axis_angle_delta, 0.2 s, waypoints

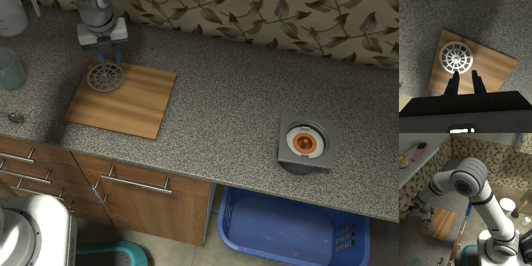R 515 -211 94, -1 -1 -100, 14 -99 1, 28. Camera -155 -359 861, 50 -7 -87, -9 -100 2

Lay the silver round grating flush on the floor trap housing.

position: 1.3 2.4 -2.5; rotation: 0.94 -0.34 0.05 0.4
